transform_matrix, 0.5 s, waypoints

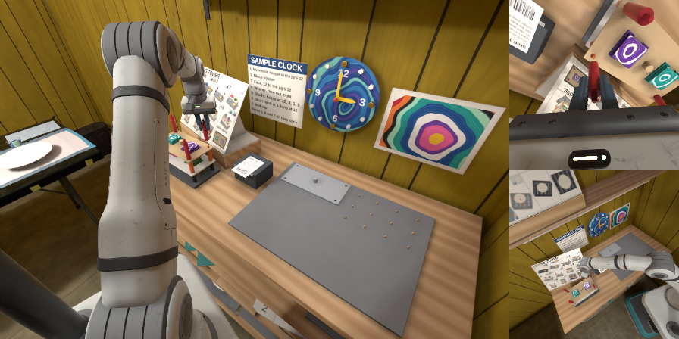R 447 563 222, 11 14 -98, -80 60 0, 16. Camera 114 -206 660, 46 63 -63, 79 -61 -4
matrix: -0.589 -0.801 0.106 0.447 -0.788 0.599 0.143 0.563 -0.178 0.001 -0.984 0.222; gripper: 0.016

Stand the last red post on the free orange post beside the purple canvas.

matrix: -0.589 -0.802 0.101 0.447 -0.790 0.598 0.136 0.563 -0.170 0.001 -0.985 0.197; gripper: 0.000
